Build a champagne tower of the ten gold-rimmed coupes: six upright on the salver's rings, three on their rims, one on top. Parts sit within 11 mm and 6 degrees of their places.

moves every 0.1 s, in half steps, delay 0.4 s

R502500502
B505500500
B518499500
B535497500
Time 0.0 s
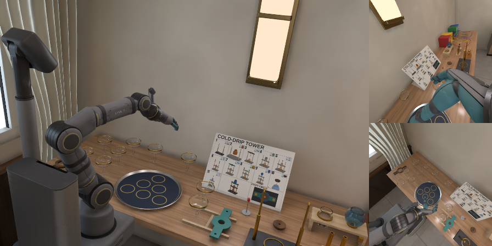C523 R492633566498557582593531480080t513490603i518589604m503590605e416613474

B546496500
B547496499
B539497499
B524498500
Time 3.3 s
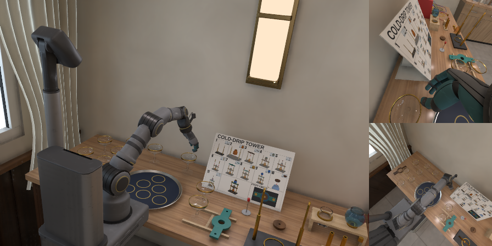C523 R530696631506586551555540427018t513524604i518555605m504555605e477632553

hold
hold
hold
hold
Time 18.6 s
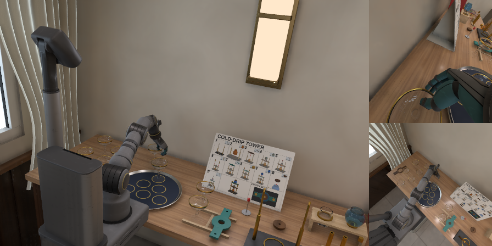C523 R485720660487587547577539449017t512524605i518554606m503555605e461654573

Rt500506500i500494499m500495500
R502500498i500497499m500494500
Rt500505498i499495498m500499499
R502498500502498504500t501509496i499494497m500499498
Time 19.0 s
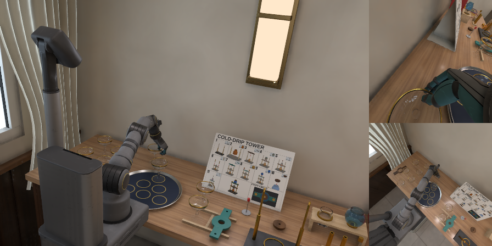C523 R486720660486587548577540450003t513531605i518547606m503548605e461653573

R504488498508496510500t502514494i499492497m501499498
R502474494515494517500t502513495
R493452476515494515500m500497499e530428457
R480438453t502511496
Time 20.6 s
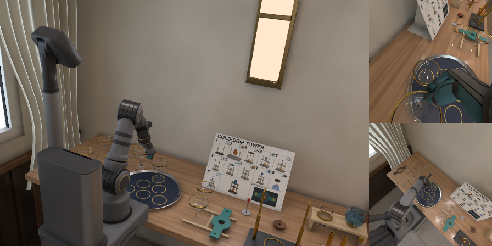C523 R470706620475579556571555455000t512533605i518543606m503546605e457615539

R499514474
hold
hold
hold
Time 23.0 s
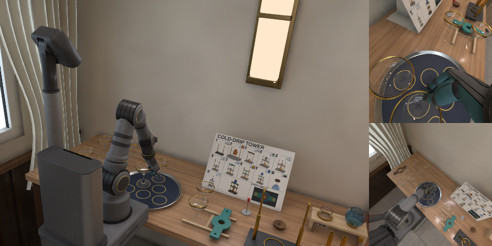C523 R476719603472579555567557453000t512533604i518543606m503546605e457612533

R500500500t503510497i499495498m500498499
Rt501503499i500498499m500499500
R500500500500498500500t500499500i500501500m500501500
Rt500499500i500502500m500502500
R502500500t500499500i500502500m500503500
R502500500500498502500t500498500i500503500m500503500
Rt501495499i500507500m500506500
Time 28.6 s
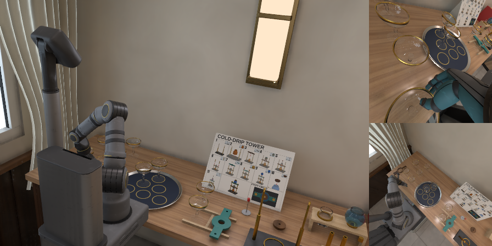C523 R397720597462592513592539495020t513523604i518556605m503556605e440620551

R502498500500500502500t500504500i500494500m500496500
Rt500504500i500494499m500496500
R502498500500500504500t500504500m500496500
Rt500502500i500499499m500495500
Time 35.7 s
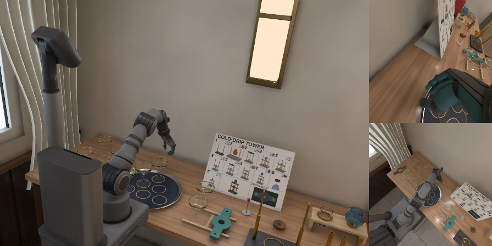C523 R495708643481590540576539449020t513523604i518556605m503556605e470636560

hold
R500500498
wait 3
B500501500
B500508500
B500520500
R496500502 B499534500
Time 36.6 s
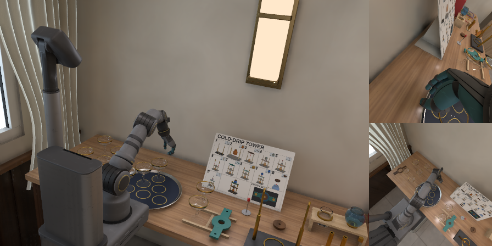C523 R496708643481589541576540449020t513523604i518556605m503556605e470636560

B499547500
B499556499
B500561499
B500561500
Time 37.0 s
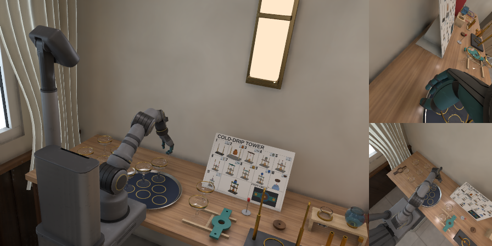C523 R491708645481589541576540449020t513523604i518556605m503556605e467636562

B499558500
B499552499
B500542499
B500529500
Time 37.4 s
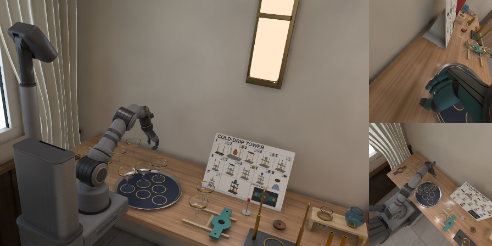C523 R469708656481589541576540449020t513523604i518556605m503556605e447636572

B500514500
hold
hold
hold
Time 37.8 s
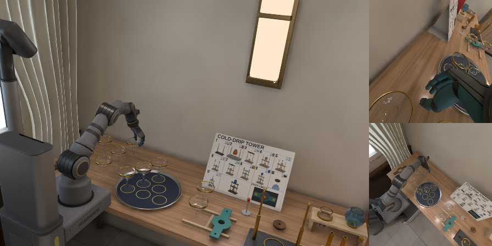C523 R450708665482589541576539449020t513523604i518556605m503556605e427636581

hold
hold
hold
R504500508
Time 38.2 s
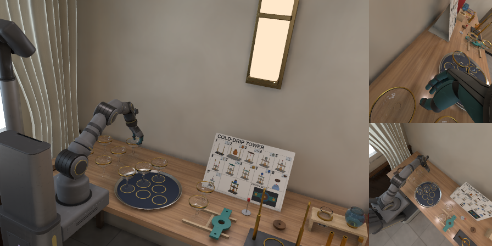C523 R449708665481589541576540448020t513523604i518556605m503556605e424636583

R507500518
R512502538
R516504549
R516504547502498498500
R512504534
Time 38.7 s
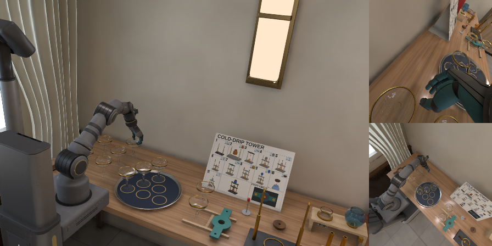C523 R449708666481589541576540449020t513523604i518556605m503556605e424636583

R507500518
R504500508500500500500
R502498502
hold
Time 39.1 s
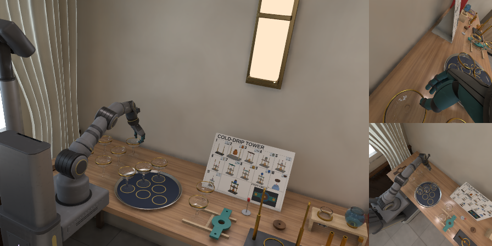C523 R451709673481589541576539449020t513523604i518556605m503556605e423645589

hold
R506510498
R508524498
R504542500
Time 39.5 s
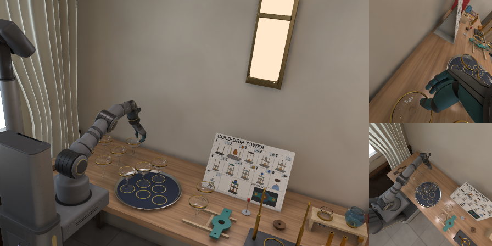C523 R452709675482589541577539449020t513523604i518556605m503556605e423649591

R496554502
R494550504
R494538504
R498518502
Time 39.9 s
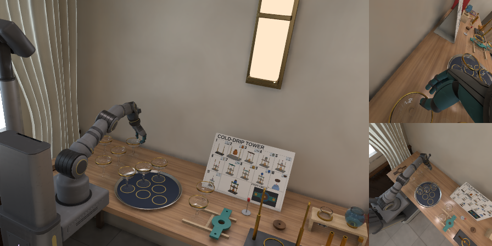C523 R453711675482589541577539449020t513523604i518556605m503556605e423649591

hold
hold
hold
R500498500502500500500t500502500i500497500m500498500
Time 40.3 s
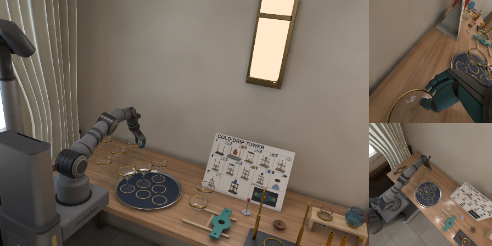C523 R452719676482589541577539449020t513523604i518556605m503556605e423652593

Rt500504500i500495500m500496500
Ri500495500m500496500
R502500498502500502500t500504500i500495500m500495500
Rt500503500i500495500m500495500
Rt500503500i500495500m500495500
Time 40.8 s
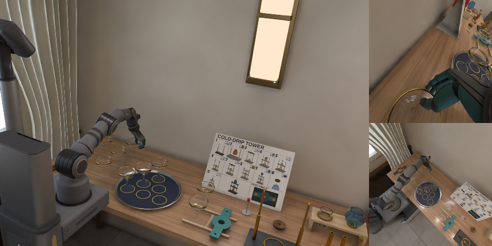C523 R452720676482589541577539449018t513523604i518555605m503555605e423653593

Rt500503500i500494500m500495500
R502498500502498502500t500504500i500494500m500495500
Rm500495500
R502496500502498504500t500504500m500498500
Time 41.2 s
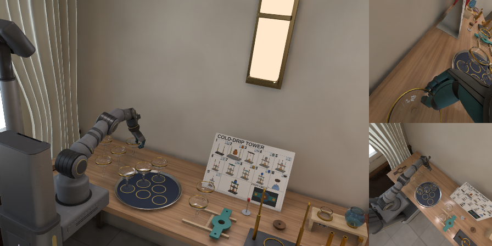C523 R452720676481589542576540450008t513528604i518548606m503549605e423652592

R502488498509498512500t500503499i500496499
R504474496513496517500t500507497i499494497m501498498
R511452479513500515500t501511496i499492497m501496498
R518432459508506510500
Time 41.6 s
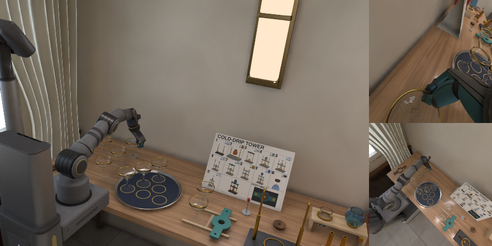C523 R452720676480588543576541451001t513530605i518544606m503544606e424651592

R527420435504514504500i499495498m500496498
R536416416500520502500i499494498e513416429
R544420404500522502500e508420422
R545424398500524502500
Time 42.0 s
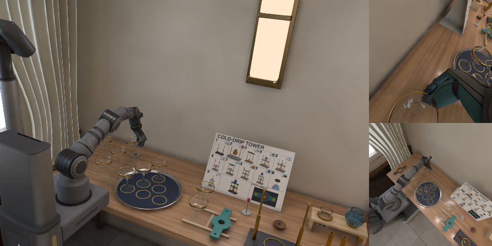C523 R453715674473583548573550454001t512530604i518542605m504545605e427647588

R545434392500526502500
R547440388500528502500
R549450384500530502500
R551458382500530502500
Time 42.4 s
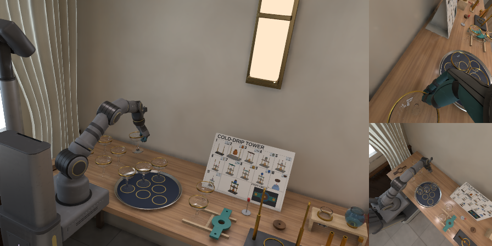C523 R459701660478582552567552447000t512531604i517542605m503545605e429632577

R551466380500532502500
R551472380500532502500
R551474380500532502500
R551474380500532502500
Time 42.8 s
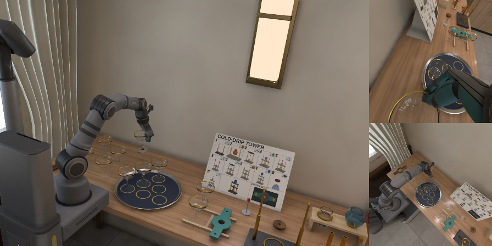C523 R468691641486582556556553437000t512531604i517542605m503545605e426621563

R549474380500532502500
R549476380500532502500
R551484380500530502500
R549494386500530502500
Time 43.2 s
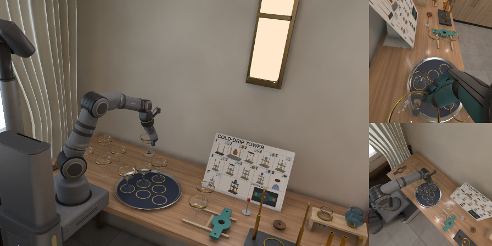C523 R477686620496581558543554427000t512531604i517542605m503545605e420614552

R542520402500526502500
R531548425502524502500t503511496i500495498
R516582453502522500500
R503606478500522500500
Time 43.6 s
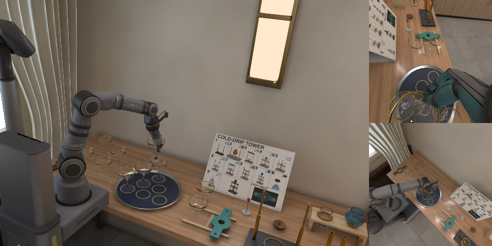C523 R486682599507581558528555421000t512531604i517542605m503545605e415611545

R494614494500520500500
R492606500500518500500e545516514
R494582498500514500500
R496556500
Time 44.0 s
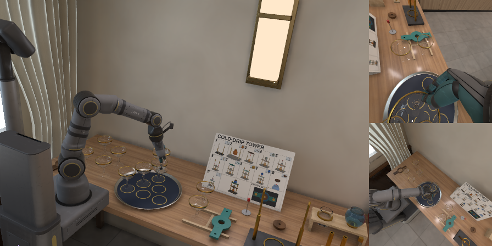C523 R491692586515580558515556418000t513530604i518541605m503544605e415610542

R498528500502504500500
hold
hold
hold
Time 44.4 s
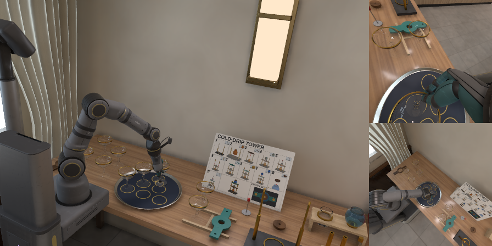C523 R490709586521581555507555417000t513530604i518541605m503544605e422613545

hold
hold
hold
R500500502i499497499
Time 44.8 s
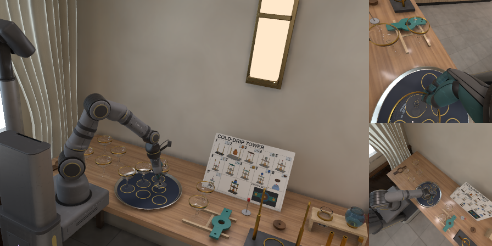C523 R490712586521580556506556417000t513530604i518541605m503544605e424614546

hold
hold
hold
R500506504502500502500
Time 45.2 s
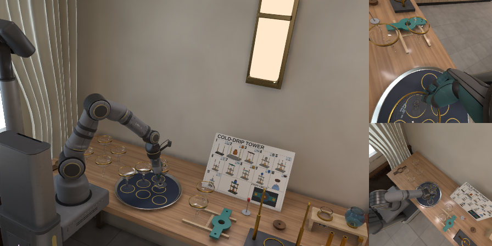C523 R490712586521580556506556417000t513530604i518541605m503544605e424614546

R498516506504500502500
R496528508506500502500
R496534506506500502500
R498530504504500502500
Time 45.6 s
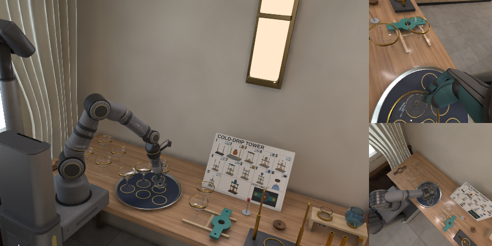C523 R490712586521580556506556417000t513531604i517542605m503544605e424614546

R498522502
hold
R500504500
hold
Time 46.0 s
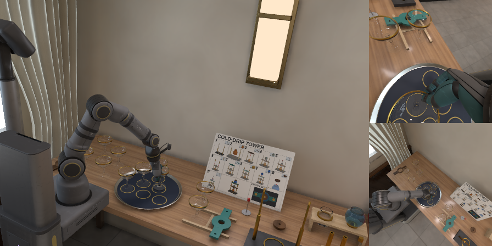C523 R489717587520579558505559419000t513531604i517542605m503544605e426615546

hold
hold
Rt502509497i500497499m500497499
R500498500500498500500t501503499i500499499m500499499
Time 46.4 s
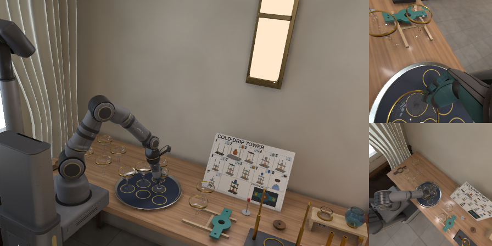C523 R489719588520579559505559419000t513531604i517542605m503544605e428616547

Rt500499500i500501500m500501500
Rt500499500m500501500
R500500500500498500500t500499500i500503501m500502500
Rt500499500i500505501m500503500
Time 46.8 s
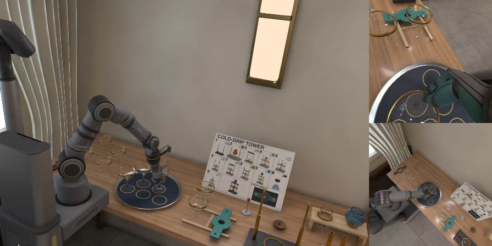C523 R489719588520579559505559419000t513530604i518542606m503545605e428616547

R500500500500498500500t500495499i500505499m500507500
R500498500500498500500t500492500i500517499m500509500
R500488498t500495500i500512498
R500474496t500498500i500510500
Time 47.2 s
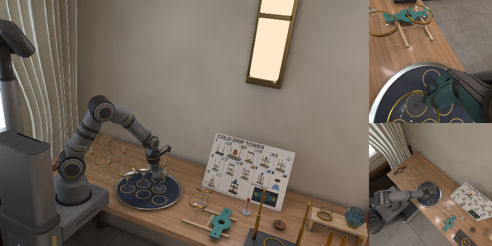C523 R489719587519579559506559419004t513528605i517543606m503546605e428616547

R500454494t500501500i500502500
R494438496498496502500i500500501
R473434519496490502500
R450438548494482502500
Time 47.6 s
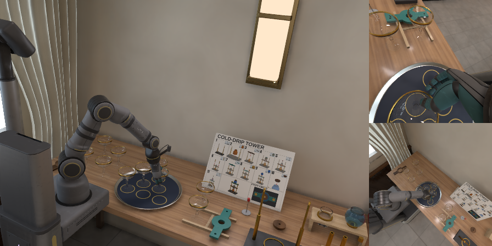C523 R489718587519579559507559419020t513522604i517555605m503555605e427616547

R429450575492476502500
R420462588490470502500
R414476594488466505500
R412490598488464505500
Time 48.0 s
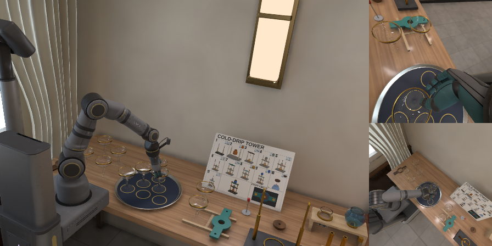C523 R487708588516579558509558419020t513523604i517556606m503555605e422613545

R412506598486462503500
R412516596486462501500e520514539
R412522596486462501500e524520545
R412524594488462501500e524524553
